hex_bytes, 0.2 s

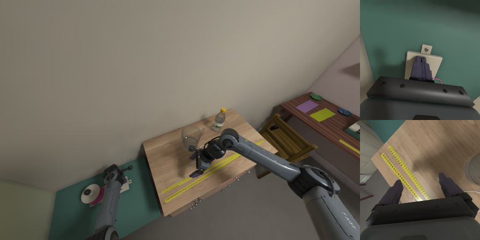R 70 689 237, -46 89 -7, 6 11 99, 94. L -401 947 224, 0 100 0, 42 0 -91, 2. Base. Camera 978, 0 76 65, 100 0 0

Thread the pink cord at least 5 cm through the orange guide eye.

80080080080080080000085680B7F7800800800FE8800800800
